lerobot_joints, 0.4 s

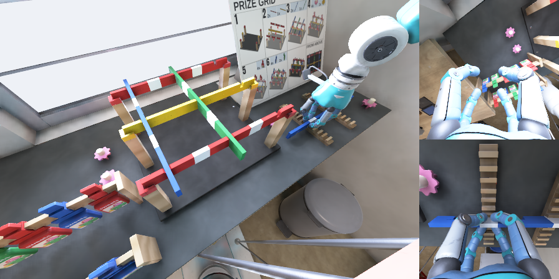R joints 57 74 -105 102 -108 40 -8, 335 -427 781, 0 1 -100, -55 -83 -1, 14, tips 0 -13 123, 13 0 124, 0 14 123, -15 0 123. L joints 62 70 -61 121 -94 88 0, 386 284 1016, 0 0 -100, 45 -89 -1, 49, tips 0 31 123, 31 0 123, 0 -31 123, -31 0 123. Torso joints 531. Base. Head -20 54. Camera 145 -25 1116, 55 -20 -81, -34 -94 0
{"right_j1.pos": 57.1, "right_j2.pos": 73.6, "right_j3.pos": -105.4, "right_j4.pos": 101.9, "right_j5.pos": -107.7, "right_j6.pos": 39.8, "right_j7.pos": -7.5, "right_grip.pos": 11, "right_thumb_x.pos": 0.0, "right_thumb_y.pos": -13.4, "right_thumb_z.pos": 123.2, "right_index_x.pos": 12.8, "right_index_y.pos": 0.0, "right_index_z.pos": 123.7, "right_middle_x.pos": 0.0, "right_middle_y.pos": 14.4, "right_middle_z.pos": 123.4, "right_ring_x.pos": -14.9, "right_ring_y.pos": 0.0, "right_ring_z.pos": 123.3, "left_j1.pos": 61.6, "left_j2.pos": 69.8, "left_j3.pos": -61.1, "left_j4.pos": 120.8, "left_j5.pos": -94.3, "left_j6.pos": 88.0, "left_j7.pos": -0.1, "left_grip.pos": 38, "left_thumb_x.pos": 0.0, "left_thumb_y.pos": 31.0, "left_thumb_z.pos": 123.0, "left_index_x.pos": 30.7, "left_index_y.pos": 0.0, "left_index_z.pos": 123.0, "left_middle_x.pos": 0.0, "left_middle_y.pos": -30.9, "left_middle_z.pos": 123.2, "left_ring_x.pos": -30.6, "left_ring_y.pos": 0.0, "left_ring_z.pos": 123.2, "t1.pos": 531.3, "forward.pos": 0.0, "left.pos": 0.0, "turn_left.pos": 0.0, "pan.pos": -20.1, "tilt.pos": 53.9}

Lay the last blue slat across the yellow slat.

{"right_j1.pos": 57.5, "right_j2.pos": 74.2, "right_j3.pos": -105.3, "right_j4.pos": 102.5, "right_j5.pos": -107.4, "right_j6.pos": 40.2, "right_j7.pos": -7.7, "right_grip.pos": 0, "right_thumb_x.pos": 0.0, "right_thumb_y.pos": 7.4, "right_thumb_z.pos": 110.9, "right_index_x.pos": -14.1, "right_index_y.pos": 0.0, "right_index_z.pos": 103.7, "right_middle_x.pos": 0.0, "right_middle_y.pos": -14.7, "right_middle_z.pos": 103.7, "right_ring_x.pos": 12.9, "right_ring_y.pos": 0.0, "right_ring_z.pos": 104.3, "left_j1.pos": 61.6, "left_j2.pos": 69.8, "left_j3.pos": -61.1, "left_j4.pos": 120.8, "left_j5.pos": -94.3, "left_j6.pos": 88.0, "left_j7.pos": -0.1, "left_grip.pos": 38, "left_thumb_x.pos": 0.0, "left_thumb_y.pos": 30.5, "left_thumb_z.pos": 123.0, "left_index_x.pos": 30.9, "left_index_y.pos": 0.0, "left_index_z.pos": 122.9, "left_middle_x.pos": 0.0, "left_middle_y.pos": -31.0, "left_middle_z.pos": 123.2, "left_ring_x.pos": -30.7, "left_ring_y.pos": 0.0, "left_ring_z.pos": 123.2, "t1.pos": 531.3, "forward.pos": 0.0, "left.pos": 0.0, "turn_left.pos": 0.0, "pan.pos": -20.1, "tilt.pos": 53.9}
